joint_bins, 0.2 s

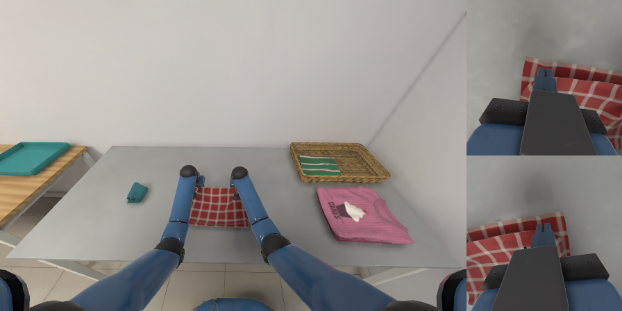R joints -20 30 72 -9 -81 23, 664 -34 859, 38 -2 -92, -5 -100 0, 2. L joints -1 26 78 0 -82 -1, 675 200 859, 39 -2 -92, -5 -100 0, 2. Torso joints 668. Base. Head 0 42. Camera 114 0 1601, 74 0 -67, 0 -100 0

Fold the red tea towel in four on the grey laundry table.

130 141 98 129 140 127 0 128 142 98 129 138 128 0 128 128 128 128 128 128
